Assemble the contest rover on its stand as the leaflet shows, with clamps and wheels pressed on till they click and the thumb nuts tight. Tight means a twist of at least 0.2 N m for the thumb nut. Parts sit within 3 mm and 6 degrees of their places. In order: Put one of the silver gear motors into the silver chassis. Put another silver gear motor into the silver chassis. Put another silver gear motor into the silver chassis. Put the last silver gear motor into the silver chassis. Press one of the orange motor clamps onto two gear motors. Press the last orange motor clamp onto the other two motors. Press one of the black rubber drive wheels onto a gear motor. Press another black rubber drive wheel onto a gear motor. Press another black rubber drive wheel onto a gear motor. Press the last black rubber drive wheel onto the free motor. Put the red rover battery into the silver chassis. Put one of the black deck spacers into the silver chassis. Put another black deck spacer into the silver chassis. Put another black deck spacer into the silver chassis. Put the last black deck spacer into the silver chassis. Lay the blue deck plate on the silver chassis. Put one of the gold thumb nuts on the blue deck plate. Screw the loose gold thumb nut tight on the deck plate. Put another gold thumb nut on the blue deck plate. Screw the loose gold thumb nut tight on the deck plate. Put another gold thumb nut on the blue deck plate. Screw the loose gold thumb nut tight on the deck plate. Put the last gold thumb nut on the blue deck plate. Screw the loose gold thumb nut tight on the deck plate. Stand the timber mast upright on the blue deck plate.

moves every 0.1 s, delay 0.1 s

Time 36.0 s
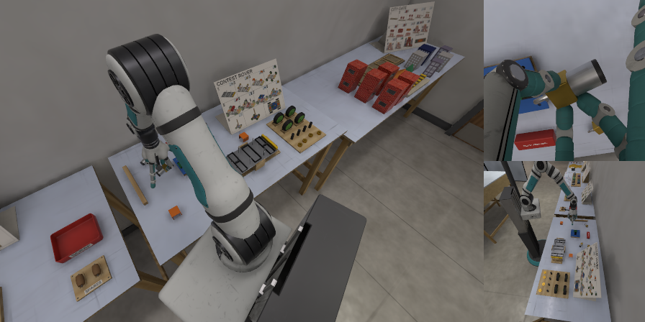C554 R421684380499600500411500545024t500480645i595469643m512517646r489516645l402468641e467547328

R551499526500483499500
R550500527500482499500
R550500527501483500500
R551499526501483500500
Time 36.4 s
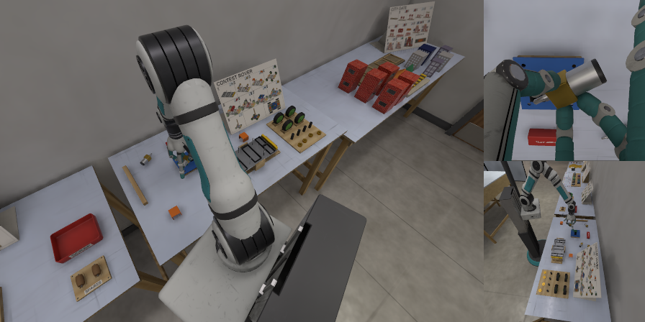C554 R443685392499600499402500520024t500480645i595469643m512517645r489516645l402468641e477546333

R551498526500483499500
R550499526500483499500
R550499527501483499500
R550499526501483499500r504491496
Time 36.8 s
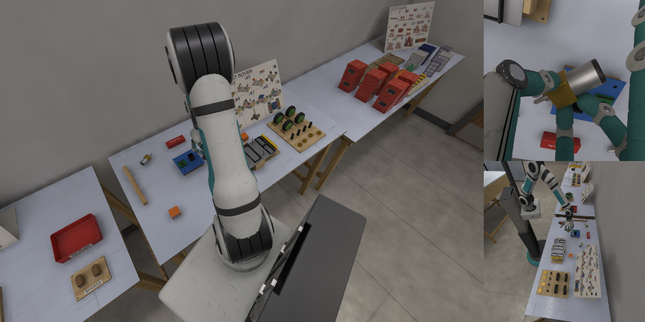C554 R465684404500600500400500494024t500480645i595469643m512517645r489516645l402468641e486547338

R550499526500483500500
R550499525500483500500
R550499526501482499500
R550499526501482499500
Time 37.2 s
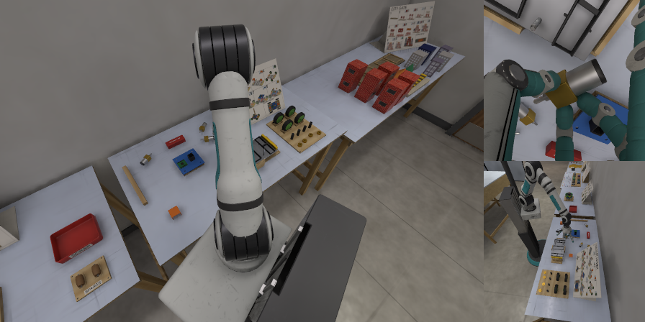C554 R487685416500600500405500468024t500480645i595469643m512517645r489516645l402468641e495550344

R550499525500483499500
R550499525500483499500
R549499525501483500500
R547501524501484500500m495487493r503491495
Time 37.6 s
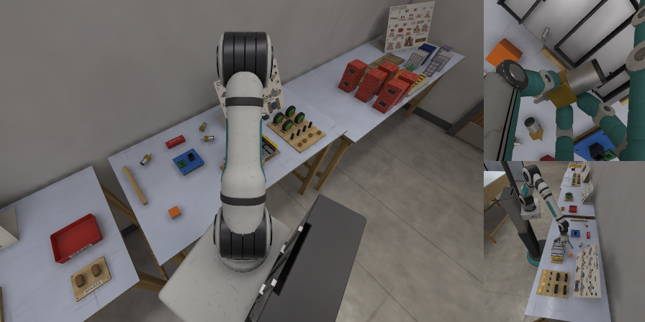C554 R508685427500600499417500445024t500480645i595469643m512517645r489516645l402468641e505555350

R543505522500486499500
R531514515500489499500
R519521509501493500500
R509521504
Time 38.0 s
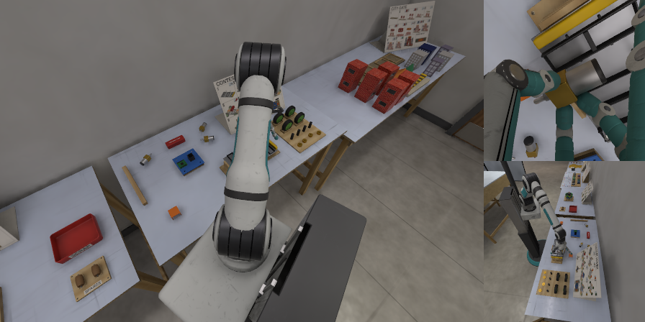C554 R522691435500600499427499431024t500480645i595469643m512517645r489516645l402468641e511563357

R503517501501499499500
R500509499
hold
hold
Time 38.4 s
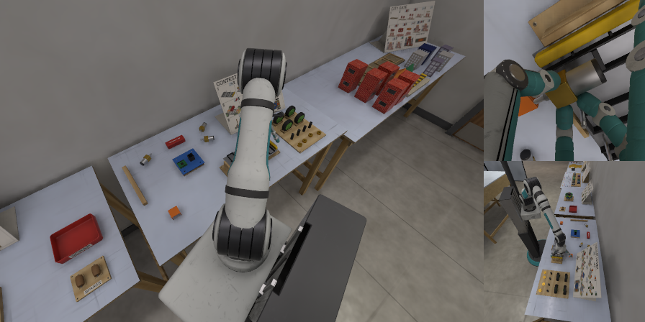C554 R523696435501600500428500431024t500480645i595469643m512517645r489516645l402468641e512566359

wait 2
R500499498
R499498498
R499498498
Rm496487493r502491496
hold
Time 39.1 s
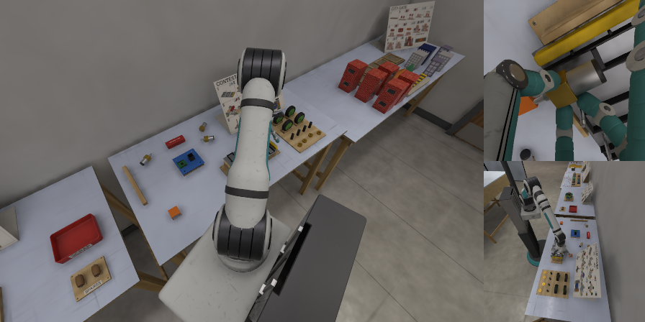C554 R523696435501600500428501431024t500480645i595469643m512517645r489516645l402468641e512566359

hold
R499503500499500500500
R498507500499500499500
R498508500499500499500
R499507500
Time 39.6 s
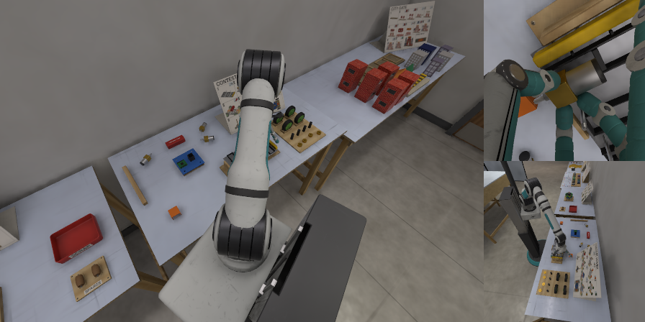C554 R522698435502600499428500430024t500480645i595469643m512517645r488516645l402468641e511568360

R500508499
R500508499
hold
hold
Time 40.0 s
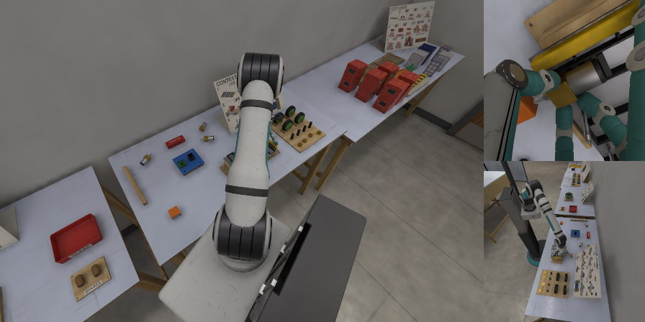C554 R522702436502600498428500431024t500480645i595469643m512517645r489516645l402468641e511570362

R500500498t500511495i504499498m497490495r501493497l499500499
Rt500504498i501500499m499496498r501498499
Rt500499500i499500500m500501500r500501500l499500500
Rm501501500
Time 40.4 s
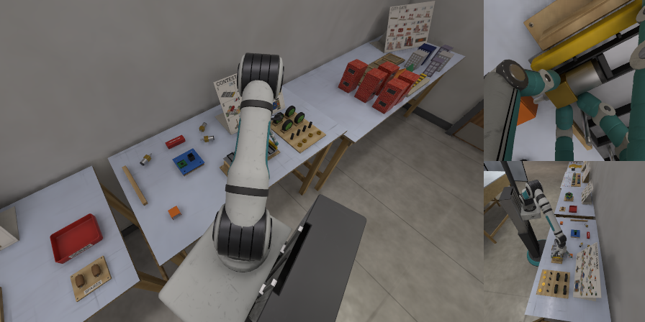C554 R522702436502600499428500431025t500479645i596469642m512517645r488516645l404469643e511570362

Ri497501502r499501500
Rt500500499i499500501m501501500
R500498499t500498500i501500500m501501500r498502500l497499498
R500494499i503499499m501501500
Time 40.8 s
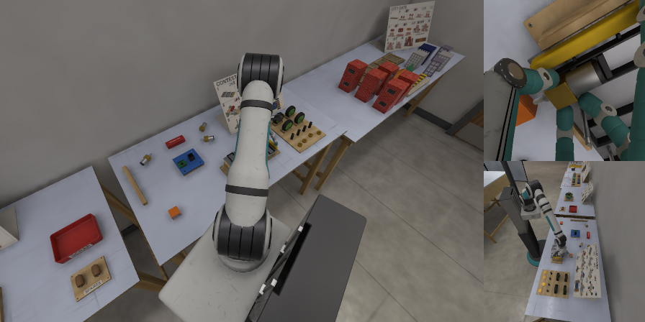C554 R522702435502600498428500431028t500478645i594469644m513518645r488518645l402468641e511570362

R500489499i504499497r499501500
R500483499i508497494m501501501r499501501l494498496
R499478499t500497501i509497493m502503501r498503501l492497493
R497474500500503500500t500494501i515495488m503505501r496505501l491497492
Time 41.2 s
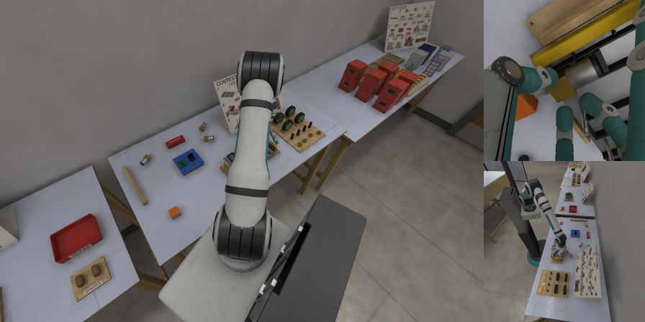C554 R522697435502600498428500431032t500476645i597469642m514519646r486519646l397467638e511566359

R492473501500508500500l493498494
R479480503500518500500i509497493m502503500
R466489504500528500500l494498495
R458495506500534500500i504499497l494498494
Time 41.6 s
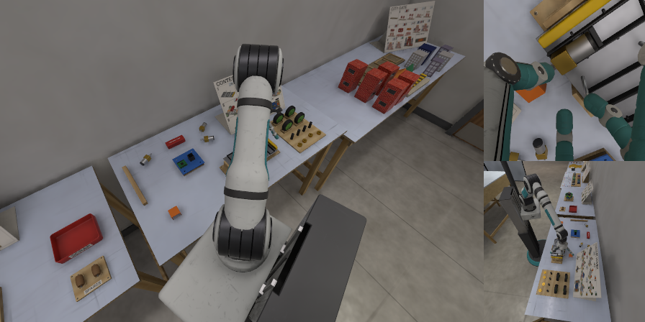C554 R515687437501600498416500446043t500471646i607465634m517524646r483524646l392465634e506563357

R455498507500537500500i504499496l496499496
R454499507501538500500i504499496l497499497
R455500507501539500500l496499496
R455499507501539501500l496499496
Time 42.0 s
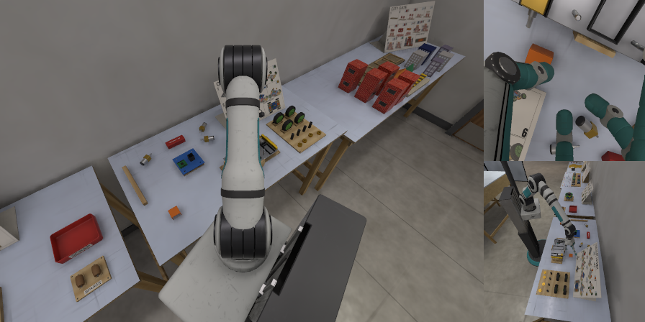C554 R496687440501600499400501500043t500471646i609465633m517524646r483524646l390465632e498565359

R455499506500538501500l496499496
R455498506500538500500l498499497
R455499506501539500500
R455499507501539500500
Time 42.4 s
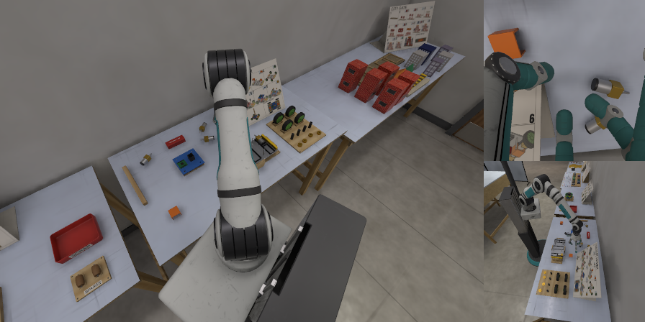C554 R476687443500600499416501555043t500471646i610465632m517524646r483524646l390465632e489568360

R456500506501538500500l498499498
R459504506501535500500l498499498
R464509505501530501500
R472519504501524501500l496499496
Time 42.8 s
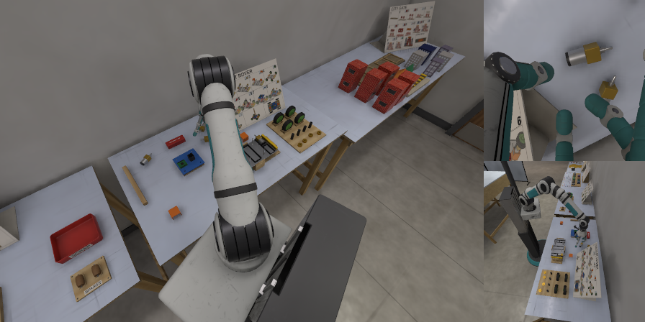C554 R458689447501600499458501591043t500471646i610465632m517524646r483524646l392465633e480575362

R481529502500517500500
R490536500500509500500
R496536500501504501500
R499529499
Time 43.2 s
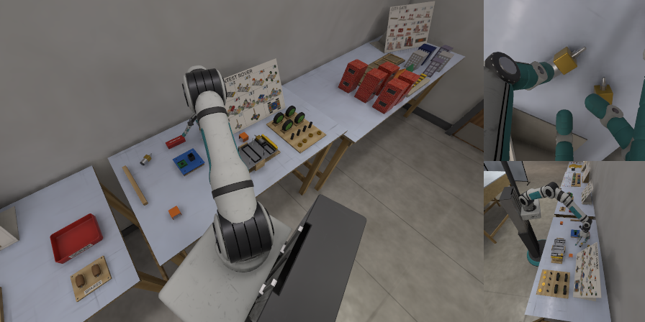C554 R450702448501600499478501598043t500471646i610465632m517524646r483524646l391465633e477586366

R500519499
R501509499
hold
hold
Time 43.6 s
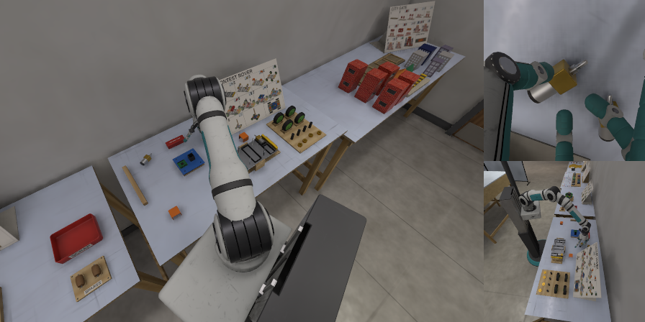C554 R450710448500600500479500598043t500471646i610465632m517524646r483524646l391465633e476589368

hold
hold
hold
R501505499
R501510499t500504499i502499498m498497499r502497499l497499497
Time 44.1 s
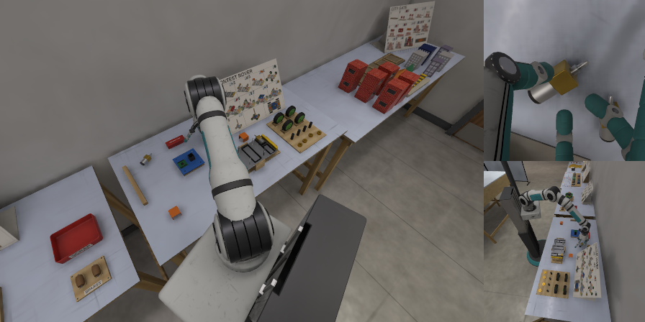C554 R450711448500600500479500598043t500471646i610465632m517524646r483524646l391465633e476590368

R501513499t500501500i503499497m500499500r500499500l496498496
R501511499t500504500m498497500r502497500
R501506498m498497501r502497501
Rt500505498i502499498m497496498r503496498l498499498
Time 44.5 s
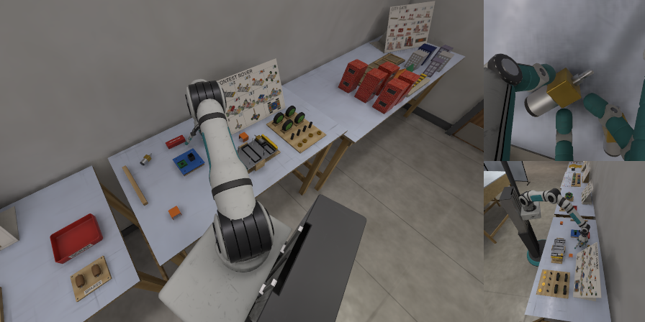C554 R451716448500600500479500598037t500474646i610465632m516522647r484522646l390464632e476593369

Rt500500501i503499497m499500500r501500500l497499497
Rt500502501m498498500r502498500
R500499499t500503501m499498501r501498501
Rt500505500m498497501r502497501
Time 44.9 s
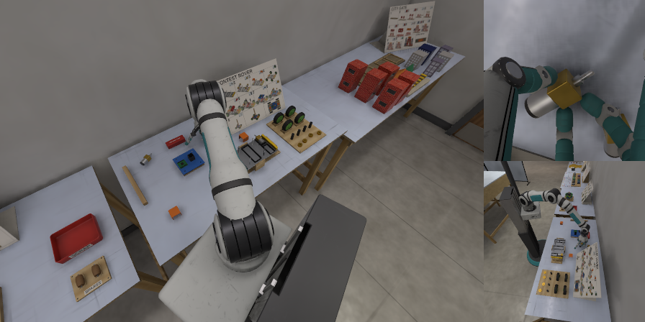C554 R451716448500600500479500598031t500477647i610465632m514519646r486519646l390464632e476593369

Rt500505500m497496500r503496500
Rt500500499m497496500r503496500
Rt500504498m498497498r502497498
Rt500511494i501500499m496493495r505493495l500501500
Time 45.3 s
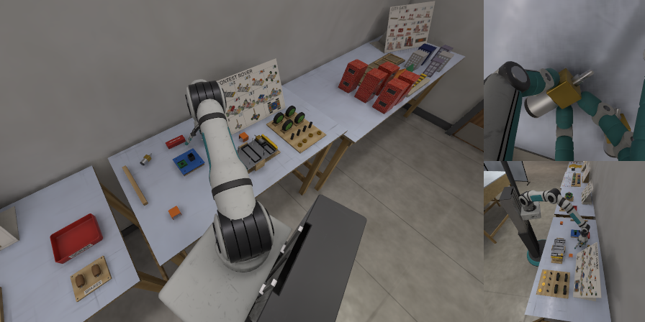C554 R450716448500600500479500598027t500478647i610465632m512517647r488517647l390464632e476593369

Rt500518491i497501502m494490493r507489493l503502503
Rt500517491i495501504m493489494r507488493l506502505
Ri495501504m494489494l506502505
Ri497501502l505501504
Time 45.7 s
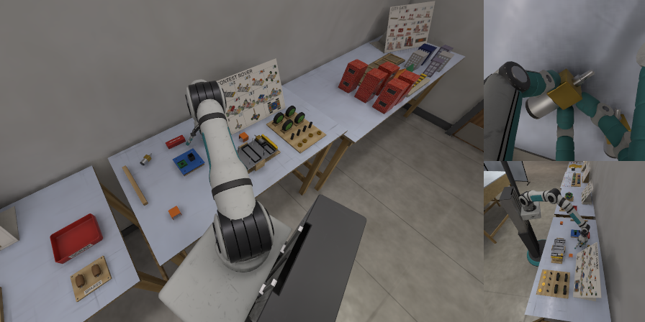C554 R450716448500600500479500598024t500480646i603467638m511517646r489517646l395466636e476593369

Ri498501502m495489494l504501503
Rr505487493l503501502
R500497499i497501502
R500493499
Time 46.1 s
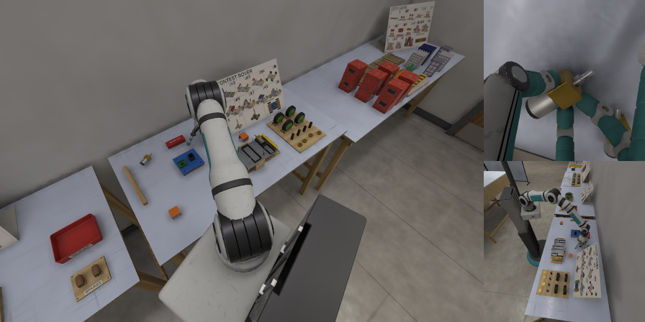C554 R450716448500600500479500598024t500480646i600468640m511516646r489517646l400467640e476593369

R500488499m496489494l502501501
R501482499i498501501l503501502
R501477498500500499500i498501501l504501502
R503471495500502499500i497501501r505487493l504501502
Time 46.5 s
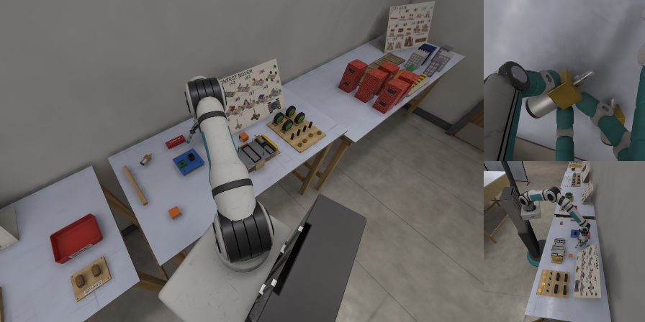C554 R451709448500600500479500598024t500480646i597469642m511516646r489517646l403468641e476588367

R506467492500506500500i497501502
R514467485500512500500i496501502l504501502
R520471478499517500500
R527481470499523500500t500516491m497489495r504486493l504501502
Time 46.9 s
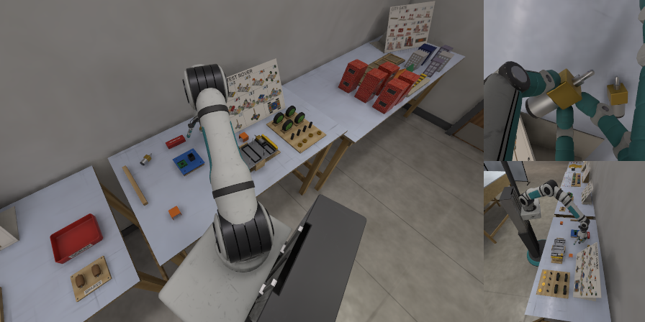C554 R456696442500600500495500600024t500480646i593470644m511516646r489517646l407470644e480574362

R533492465499529500500i498501501l503501501
R536497461499532500500
R536498460500532500500
R536499460500532500500i498500501l501501500
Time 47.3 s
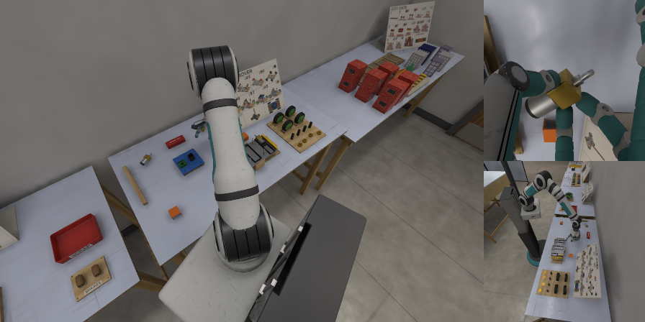C554 R471694426500600500541500591024t500480646i591471644m511516646r488516646l410471645e487561354

R536499462499532500500
R532502466499528499500
R526505471499523499500
R518507479499516500500
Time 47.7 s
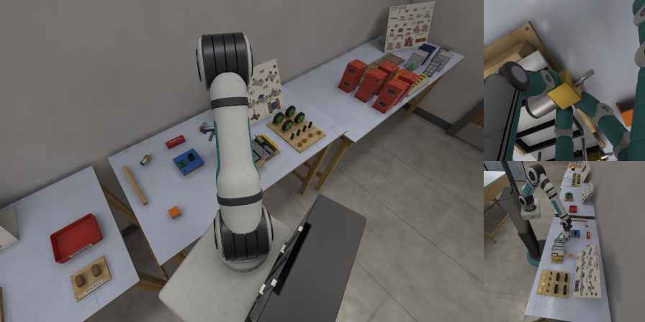C554 R485695412500600499575501566024t500480646i590471645m511516646r488516646l411471645e493554348

R511507487500510500500m498488495r504486493
R506505494
R502501498499501499500
R500499499
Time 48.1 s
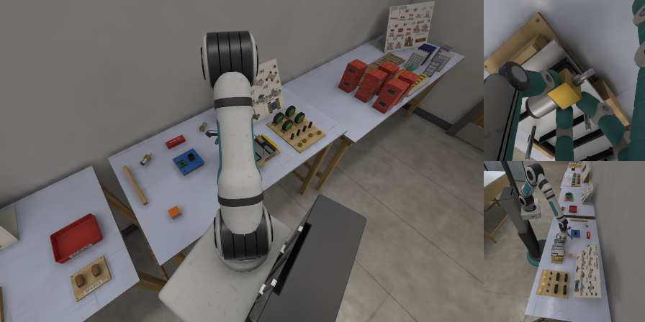C554 R488698409500600499581501559024t500480646i590471645m511516646r488516646l411471645e495554349

R500499499500500500500
hold
hold
R500503499m498488495r503485493
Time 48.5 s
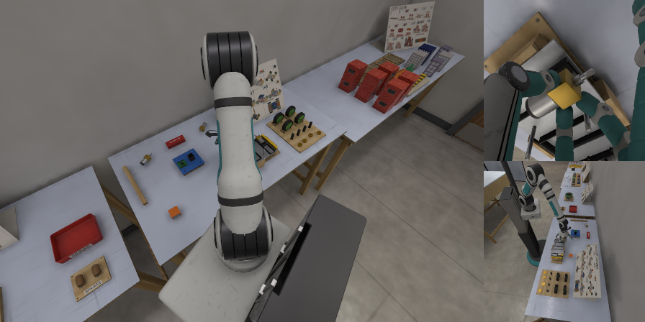C554 R488698409500600499581501559024t500480646i590471645m511516646r488516646l411471645e495554349

R501508499500500501500
R501510499
R501508499
R500504499
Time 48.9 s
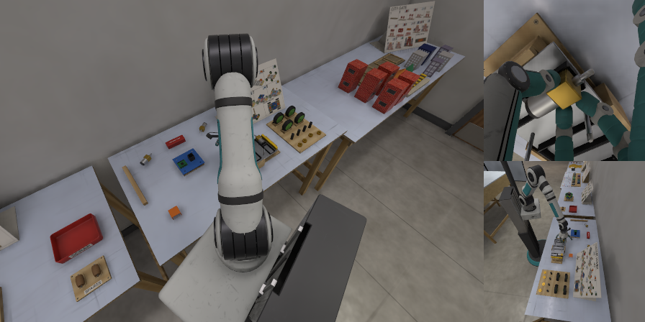C554 R488702409499600499581502559024t500480646i590471645m511516646r488516646l411471645e495556351

hold
hold
R500500498t500509496m499494498r501493497
Rt500499500m500499500r500499500
Rm500501500r499500500
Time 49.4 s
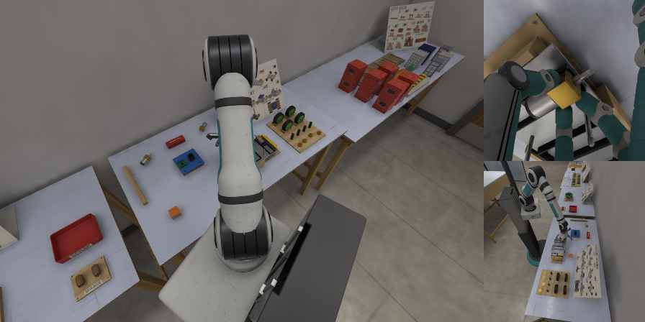C554 R488702409499600499581501559025t500478647i590471645m511516646r488516646l411471645e495556351

Rm501501500r499501500
Rt500500499m501501500r499501500
Ri501500499m502501500r499502500l498499499
Rt500497499i503499499m503504500r497504500l497499499
Rm504504500r496504500
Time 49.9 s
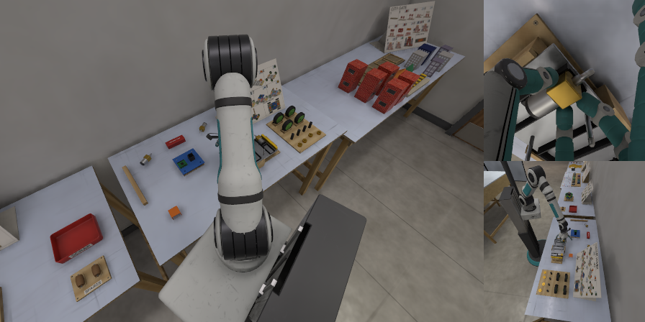C554 R488702409499600499581502559029t500476646i591470645m512518645r487518645l410471644e495556351

Ri502499499m504504501
Rm503503501r497503501
R500497500
R500492500m499499500
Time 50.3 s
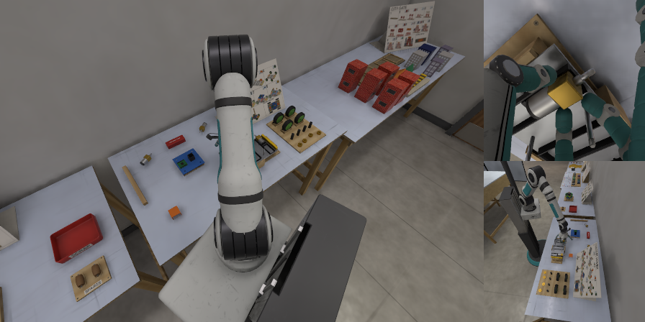C554 R488702409499600499581502559036t500474646i592470644m516521646r484521646l408470644e495556351

R501486499i506498497m499499500r500500501l494498497
R501480498i512496492l488496492
R492482499500503500500t500496500i515496490m502503500r499502500l487496492
R477491500500507500500t500496501i512496491l488496491
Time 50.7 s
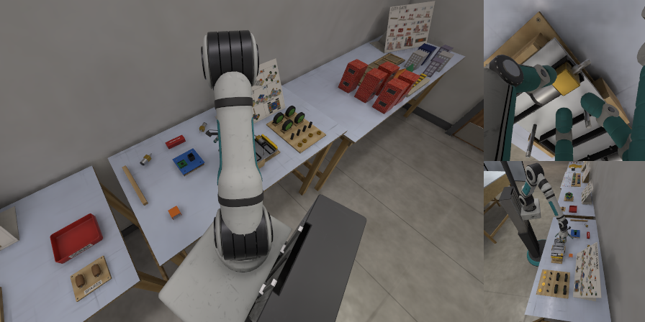C554 R486695409499600499582502557037t500473646i603466638m515521646r484522647l399467638e494552347

R462498501500510500500i509497492l491497493
R452500501500512500500i505498495l493497494
R447499502500514500500i503499497l495498496
R447499501500515500500i502499498m501501501
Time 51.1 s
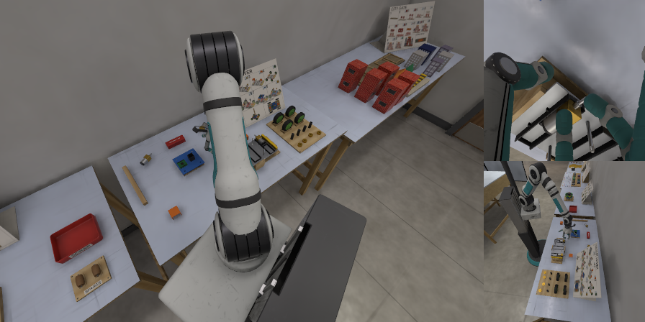C554 R467695409499600499591501542043t500470647i609464633m517524646r483524646l389464630e485554347

R447499501501515500500
R446499501501514500500i504499496
R446499501500514501500
R446498502500515501500
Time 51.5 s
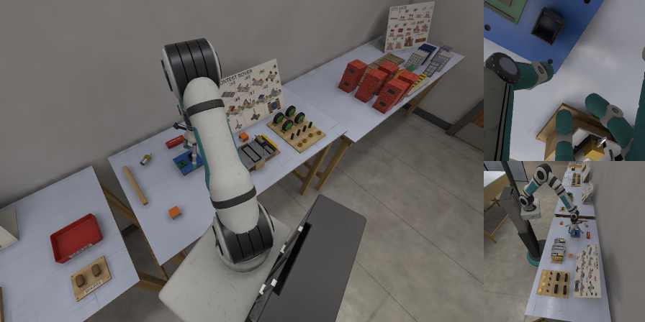C554 R443695410500600500598500521044t500470647i609464632m518524647r483524646l387463629e474558347

R447499501500515501500
R447499501500515500500
R446499502500514500500
R446499502501514501500
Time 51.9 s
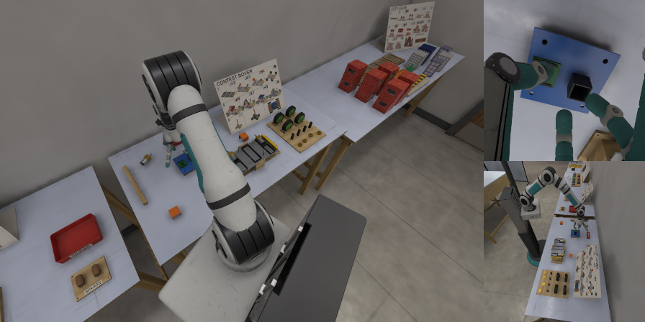C554 R419695411500600499600500498044t500470647i609464632m518524647r483524646l387463629e462565347

R447501501501515501500
R449505501500514500500
R450511501500513500500
R452518502500513501500
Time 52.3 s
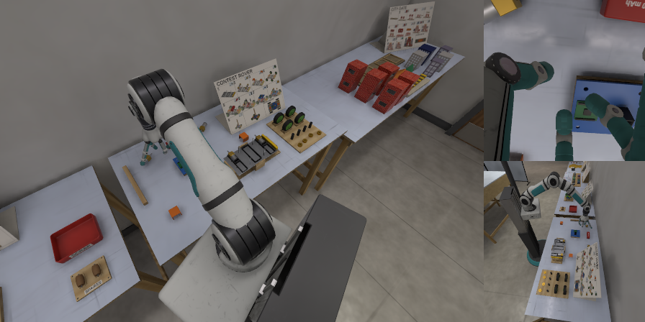C554 R396698412501600500597499477044t500470647i609464632m518524647r483524646l387463629e451577348

R457522501500512501500
R463522501501511501500
R470518501501508501500
R479513500500506501500
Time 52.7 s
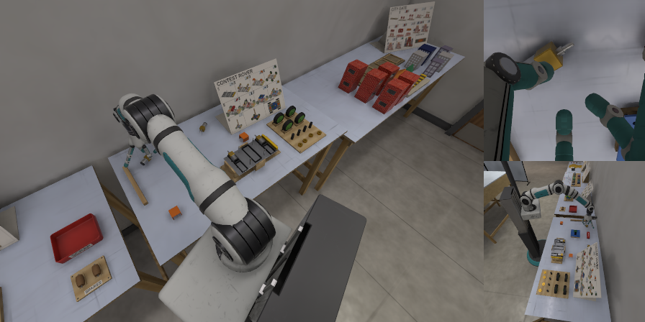C554 R379707413500600500592500461044t500470647i609464632m518524647r483524646l387463629e442595349

R488507500
R496502500501501500500
hold
hold
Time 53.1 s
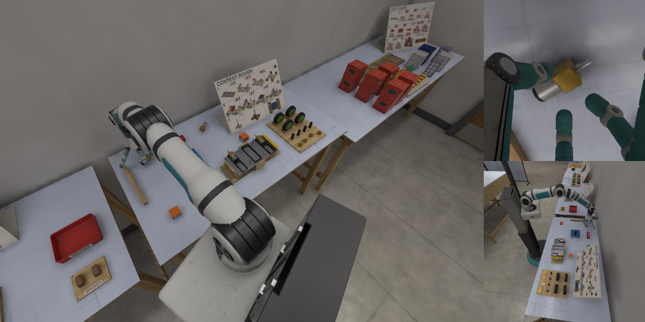C554 R376709413501600500591500458044t500470647i609464632m518524647r483524646l387463629e441599349

hold
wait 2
R502499501
hold
hold
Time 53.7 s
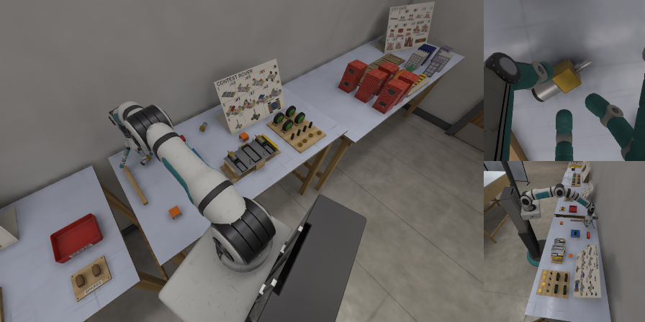C554 R376709413500600500591500458044t500470647i609464632m518524647r483524646l387463629e441599349

hold
R502505500t500501499m499499499
R503511500499500501500t500505498i503499498m497496498r502497499
R502514500t500502500i503499497m499498500r501499500
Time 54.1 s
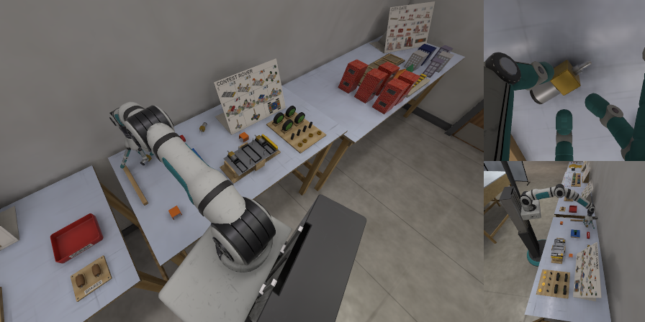C554 R377712413500600500591500458041t500472646i610464632m517523646r483523646l387463629e441601350

R501511500t500504500i503499497m498497500r502497500
R501507499t500501500m499499500r501499500
Rt500508496i497501503m495494497r505494497l502501502
Rt500501500i501500500m499499500r501499500l500500499
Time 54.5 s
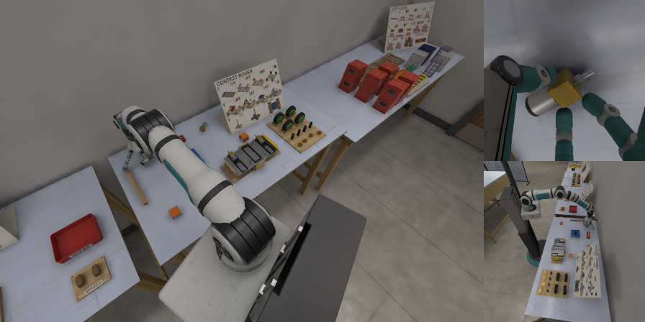C554 R377715413500600499591500458034t500476645i612463630m515520646r485520646l388463630e440604350

Rt500501500i499500500m500499500r501499500l500500499
Rt500503499i499500501m498497499r502497499l503501502
Rt500511494i496501503m494491495r506492495l504501504
Rt500513493i495502504m493490494r507490494l505502504
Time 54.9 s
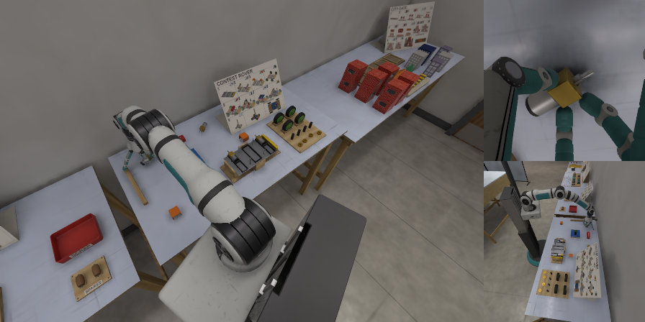C554 R377715413500600499591500458027t500479644i609464633m512518645r488518644l390464631e440603350

Rt500511495i494502505r505492496l506502505
Ri494502505m496493496l506502505
Ri494502505l506502504
Rt500511495i496501503m496492497r504491496l506502504
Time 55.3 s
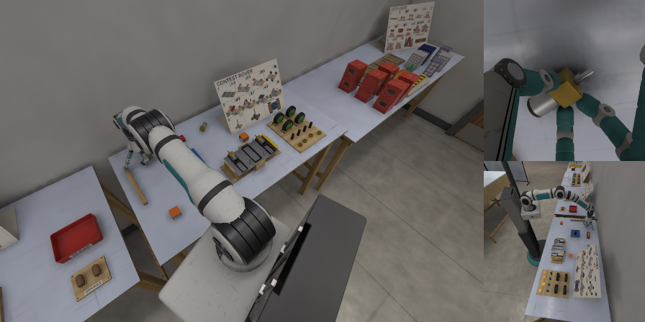C554 R377715413500600499591500458025t500480644i602467638m511517644r489517644l397467637e440603350

Rl506502504
R502498499t500511494l507502504
R502494499t500512494m496491496r504490496l507502504
R501488500r504490495l507502504
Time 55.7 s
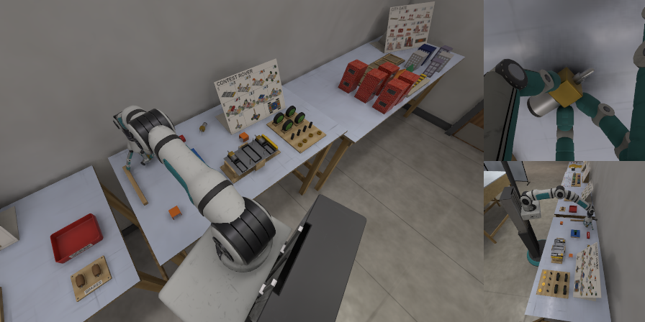C554 R377714413500600499591500458024t500480645i600467640m511517645r489517645l405469642e441602350

R501482500
R501477499m496491495l504501502
R501469500
R502463499
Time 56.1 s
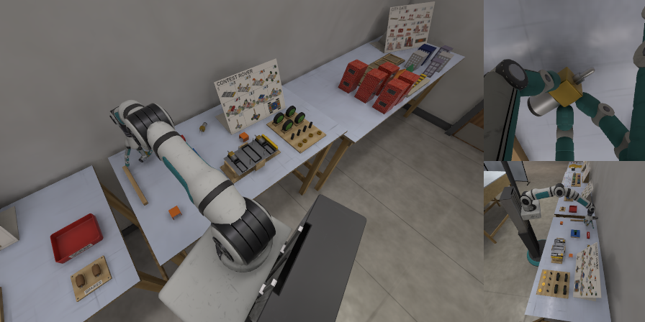C554 R377705413499600500591500458024t500480645i600467640m511516645r488517645l410471645e442596349

R507459500500496500500
R514460500500491500500
R524468500500483500500
R533477500500476500500
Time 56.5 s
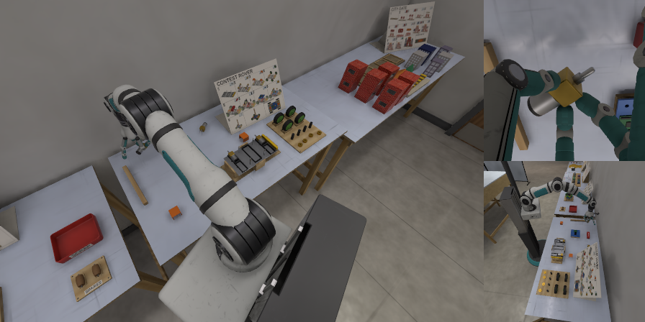C554 R382689413499600500596501472024t500480645i600467640m511516645r488517645l411471645e447582347

R542487501500469499500t500513493m497491496r503490495
R549495501500464499500
R552499501499462500500
R553498501499462500500
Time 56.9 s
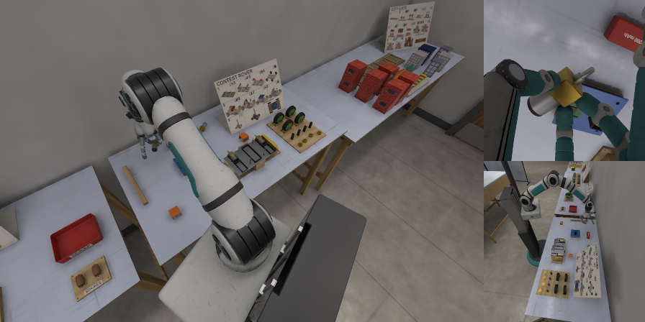C554 R402686414500600500597500523024t500480645i600467640m511516645r488517645l411471645e456569346

R553498501500461500500
R552499500500461499500
R552499500500461499500
R552499501500461500500
